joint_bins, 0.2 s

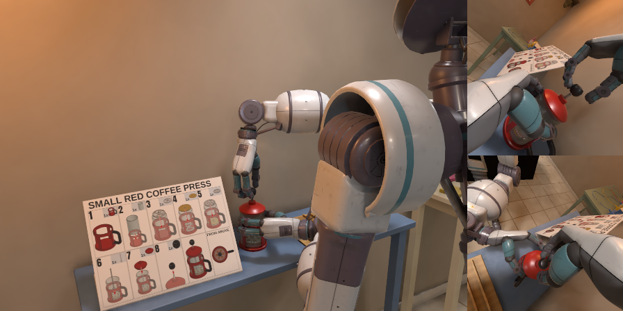R joints 105 2 -87 78 98 -81 -58, 635 240 210, 24 -24 -94, -64 69 -34, 34, tips 21 31 154, 33 84 155, 9 85 155. L joints 20 8 -28 111 -76 -90 160, 623 236 107, 93 35 -13, 35 -94 1, 81, tips 22 -8 153, 29 -107 154, 6 -112 154. Torso joints 495. Base. Camera -525 583 699, 93 -23 -29, -25 -97 -3

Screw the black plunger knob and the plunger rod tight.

127 122 128 122 135 106 48 71 128 128 128 128 128 128 128 128 128 128 128 128 127 128 128 128 142 128 128 128 128 128 128 128 128 128 129 128 128 128
